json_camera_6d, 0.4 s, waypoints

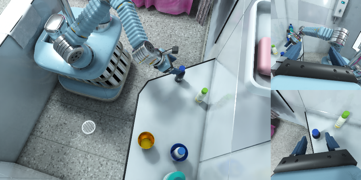R 190 -115 919, 70 14 70, 24 87 -42, 63. L 72 -485 871, -44 85 -30, -90 -39 21, 94. Camera 955, -3 -42 -91
{"right": {"position": [0.190, -0.115, 0.919], "rotation": [0.670, -0.464, -0.580, 0.241, 0.874, -0.422], "gripper": 0.063}, "left": {"position": [0.072, -0.485, 0.871], "rotation": [-0.061, -0.360, -0.931, -0.896, -0.392, 0.210], "gripper": 0.094}}

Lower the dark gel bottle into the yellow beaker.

{"right": {"position": [0.236, -0.110, 0.962], "rotation": [0.668, -0.462, -0.584, 0.240, 0.876, -0.418], "gripper": 0.063}, "left": {"position": [0.072, -0.485, 0.870], "rotation": [-0.062, -0.360, -0.931, -0.896, -0.391, 0.211], "gripper": 0.094}}
